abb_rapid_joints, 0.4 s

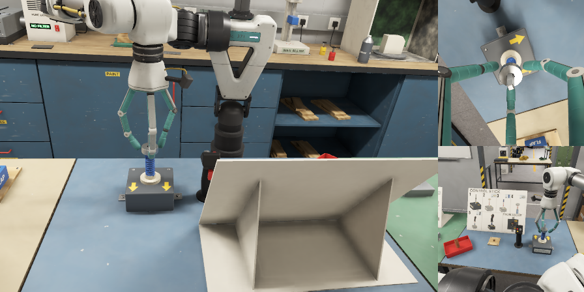R joints 119 55 -107 92 -76 93 -96, 545 -272 143, 0 0 -100, 66 -75 0, 45, tips 0 -29 199, 25 14 199, -25 14 199. Torso joints 293. Base. Camera 1224 -206 526, -87 12 -48, 9 99 8
MoveAbsJ [119.2,55.0,-107.2,92.0,-76.4,92.8,-95.8], vmax, fine, tool0;
g_MoveTo 45.0;
Set_thumb [0.0,-29.0,199.1];
Set_index [25.2,14.3,199.0];
Set_middle [-24.9,14.3,199.3];
Set_torso [292.7];
Set_base [0.0,0.0,0.0];

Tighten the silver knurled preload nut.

MoveAbsJ [117.8,55.4,-104.5,92.1,-77.5,94.2,-157.7], vmax, fine, tool0;
g_MoveTo 33.3;
Set_thumb [0.0,-20.8,199.1];
Set_index [18.1,10.3,199.0];
Set_middle [-20.9,12.3,199.3];
Set_torso [290.5];
Set_base [0.0,-0.1,0.0];
